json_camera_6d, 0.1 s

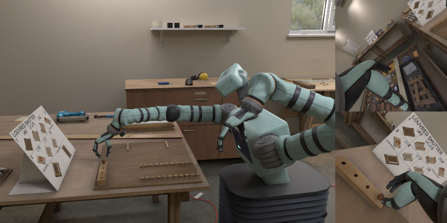R -300 202 1323, 0 96 28, -99 4 -13, 23, tips 13 22 104, 20 57 105, 5 57 105. L 200 100 874, 0 96 28, 89 -13 44, 81, tips 13 10 103, 18 -89 104, 3 -90 105. Base. Camera 1441, 0 -96 -28
{"right": {"position": [-0.300, 0.202, 1.323], "rotation": [0.134, 0.279, -0.951, -0.991, 0.038, -0.129], "gripper": 0.023, "thumb": [0.013, 0.022, 0.104], "index": [0.020, 0.057, 0.105], "middle": [0.005, 0.057, 0.105]}, "left": {"position": [0.200, 0.100, 0.874], "rotation": [-0.463, -0.249, 0.851, 0.886, -0.134, 0.443], "gripper": 0.081, "thumb": [0.013, 0.010, 0.103], "index": [0.018, -0.089, 0.104], "middle": [0.003, -0.090, 0.105]}, "base": [0.000, 0.000, 0.000]}

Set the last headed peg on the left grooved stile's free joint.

{"right": {"position": [-0.299, 0.211, 1.326], "rotation": [0.134, 0.279, -0.951, -0.991, 0.038, -0.128], "gripper": 0.023, "thumb": [0.012, 0.022, 0.104], "index": [0.020, 0.057, 0.105], "middle": [0.005, 0.057, 0.105]}, "left": {"position": [0.200, 0.100, 0.874], "rotation": [-0.463, -0.248, 0.851, 0.886, -0.133, 0.443], "gripper": 0.081, "thumb": [0.013, 0.010, 0.103], "index": [0.018, -0.089, 0.104], "middle": [0.003, -0.090, 0.105]}, "base": [0.000, 0.000, 0.000]}
